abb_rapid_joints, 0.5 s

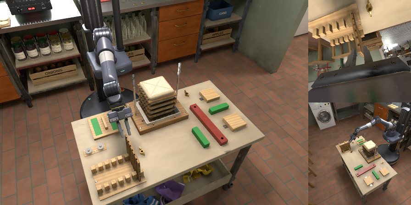R joints 11 64 38 13 35 -18, 844 -119 179, 70 -1 -71, 0 100 0, 23. Torso joints 413. Base. Camera 1510 -292 1055, -64 31 -70, 42 91 1
MoveAbsJ [10.7,63.8,37.9,12.8,34.6,-18.1], vmax, fine, tool0;
g_MoveTo 23.4;
Set_torso [412.7];
Set_base [0.0,0.0,0.0];

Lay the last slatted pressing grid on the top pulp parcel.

MoveAbsJ [10.6,63.7,37.9,12.6,34.7,-17.9], vmax, fine, tool0;
g_MoveTo 0.4;
